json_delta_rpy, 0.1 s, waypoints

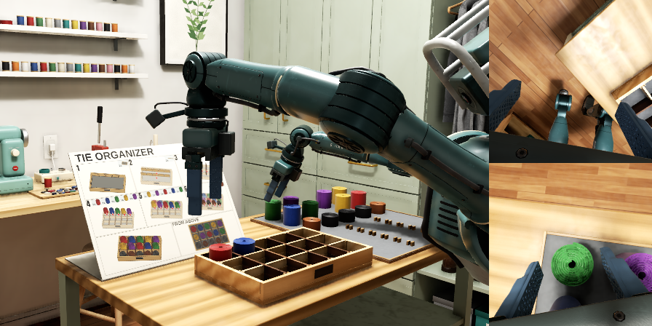R 540 -591 83, 40 -12 -91, -27 -96 1, 68. L 533 182 242, 0 0 -100, 0 -100 0, 110. Base. Camera 289 1025 443, 21 -97 -16, -98 -21 2

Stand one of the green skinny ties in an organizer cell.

{"right": {"position": {"x": 0.1, "y": 0.6, "z": -12.5}, "rotation": {"roll": 0.1, "pitch": -0.1, "yaw": -0.1}}, "left": {"position": {"x": -0.3, "y": -0.1, "z": -0.8}}, "base": {"forward": -0.3, "left": 0.0, "turn_left": 0.0}}
